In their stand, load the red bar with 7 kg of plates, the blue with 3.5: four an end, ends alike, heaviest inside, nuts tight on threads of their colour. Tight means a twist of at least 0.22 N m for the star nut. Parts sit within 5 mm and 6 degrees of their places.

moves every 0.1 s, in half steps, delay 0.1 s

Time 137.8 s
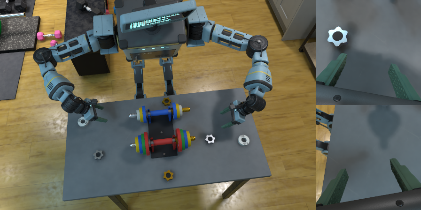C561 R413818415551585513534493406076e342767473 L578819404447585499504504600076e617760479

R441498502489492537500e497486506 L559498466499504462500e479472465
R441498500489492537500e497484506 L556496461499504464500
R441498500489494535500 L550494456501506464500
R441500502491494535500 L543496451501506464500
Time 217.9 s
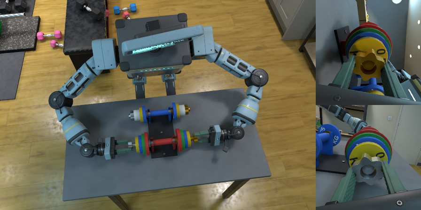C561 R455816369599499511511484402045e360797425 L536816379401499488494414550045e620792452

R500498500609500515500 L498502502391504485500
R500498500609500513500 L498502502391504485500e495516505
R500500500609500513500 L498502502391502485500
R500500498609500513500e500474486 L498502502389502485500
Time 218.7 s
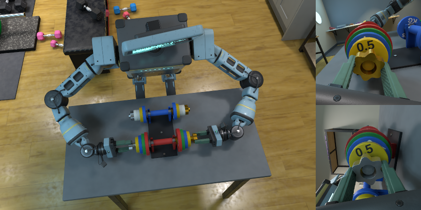C561 R456816369599499511503599484045e360789422 L535816379401499488489550586045e618801456

R500502498585500512500 L498502502415504488500
R500502498551500509500 L498504502449502491500
R500502498518500504500
hold
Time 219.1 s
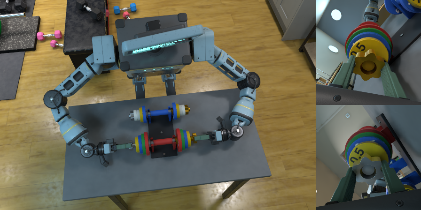C561 R456816369599499511496590543045e360786420 L535816379401499488494591541045e616806457

L498504502501502496500
R500502498496500501516 L498504502505502497516
R500502498476500499500 L498504502524502499500
R500502500450498495500e500502500 L500502502550502503500e509480491
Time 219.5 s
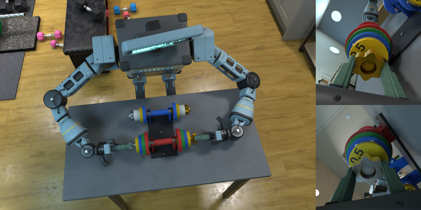C561 R456816369599499511496590543052e360786420 L535816379401499488494591541047e616806457

R500502502422498491500 L500498500578500507500
R500500500401500488500 L500498500598498509500
R500500500393500487500 L500498500607498513500e510472489
R500500500391500487500 L502500500609498513500
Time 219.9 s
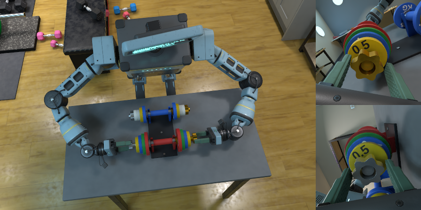C561 R456816369599500512503598480061e360789422 L535816379401500489490547588061e618800455

R500500500391500487500e501518510 L502500498609498513500
R500500500391500487500 L500500498609498513500
R500500500391500485500 L500500500609498513500
R500502500391500485500e503522508 L500502500609500513500e506474489
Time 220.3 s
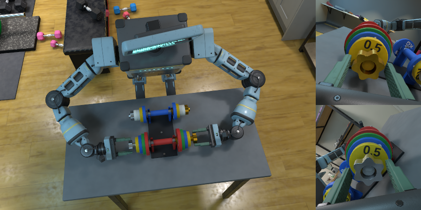C561 R456816369599500511510550414061e360794424 L535816379401500489489466593061e619795453

R500500500391500487500 L500500500609500513500
R500500500391500487500 L502498500610498511500
R500500500391500487500 L500500502610498511500
R500500500393500487500e505520509 L500500500607498513500
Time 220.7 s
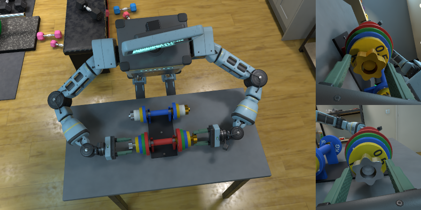C561 R456816369599500511511469405061e361800426 L535816379401500489495407537061e620790451

R502500500395498488500 L500500500605498512500
R500500500405498489460 L500500500593500511460e502476488
R500500500441500492460 L500500500560500506460
R500500500480500497460 L500500500520500501460
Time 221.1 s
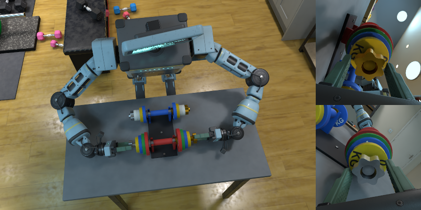C561 R456816369599500512507416446057e362803428 L535816379401500489503404471060e621786449

R502500502524500503460 L500504502476500497460
R502500502561500508490 L498502502438502494490
R502500502589500510490e493474489 L498502502411502490490
R502500500605500512490 L498502502395502488490
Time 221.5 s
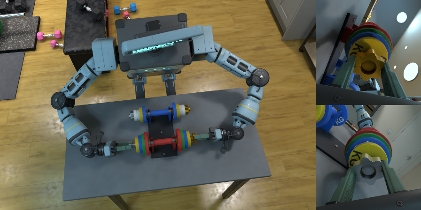C561 R456816369599500511507423436045e362803428 L535816379401500489502402482045e621787450

R502500500611500515500 L498502502389502487500
R502500500611500515500 L498502502389502487500e497520506
R502500500609500515500 L498502502391502485500
R502500500609500515500e496472487 L498502502391504485500
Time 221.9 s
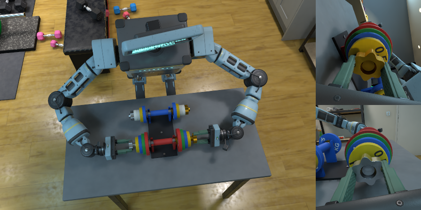C561 R456816369599499511511494401045e361797425 L535816379401499488493420559045e620792452

R502500500609500515500 L498502502391504485500
R502500500609498515500 L498502502389502485500
R502500500609498515500 L498502502389502485500
R502500500609498515500e500474486 L498502502391504485500e493520505
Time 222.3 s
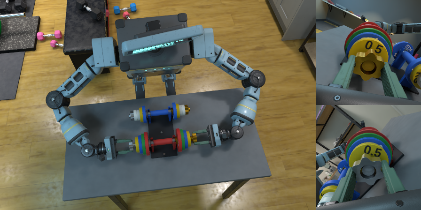C561 R456816369599499511508577437045e360791423 L535816379401499488488501599045e618799455

R502500500609500515500 L498502502391504485500
R502500500607500515500 L498502502393504485500
R502500500599498514500 L498502502401504486500
R500502500585498512500e504478488 L498502502415504488500e492516503
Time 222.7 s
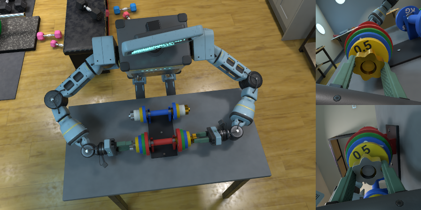C561 R457816369599499511499599513045e360787420 L535816379401499488491574567045e616805457

R500502500552498507500 L498504502449502491500
R500502500518498504500 L498504502482502496500
hold
hold
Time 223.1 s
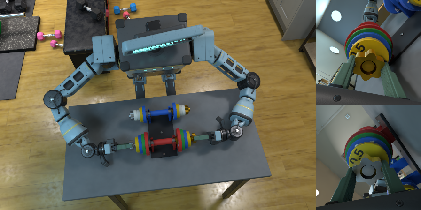C561 R457816369599499511496590544045e360785419 L535816379401499488494591540045e616806457

R500502500476498499516 L498504502524502499516
R500502500450498495500 L498504502552502503500
R500500500422500491500 L498502502580502507500
R500500500401500488500 L502498500600500510500e512470489
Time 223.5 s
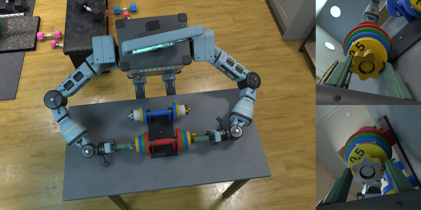C561 R457816369599499511498596527061e360786420 L534816379401500488493582556061e616805457

R500500500393500487500 L502498500608498511500
R502500500393500487500e501516506 L502498498607498513500
R502500500391500487500 L500500498609498513500
R500498500391500487500 L500500500609498513500e508472489
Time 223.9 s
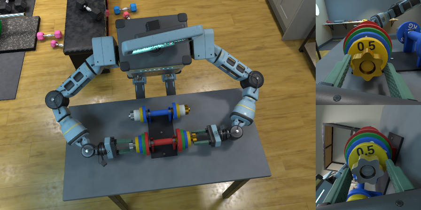C561 R457816369599500511507581442061e360792423 L534816379401500489489507599061e618798454

R500500500391500487500 L500500502609498513500
R500500500391500487500 L500500500609498513500
R500500500391500487500e503520508 L500500500609500513500
R500500500391500487500 L502500498610500511500
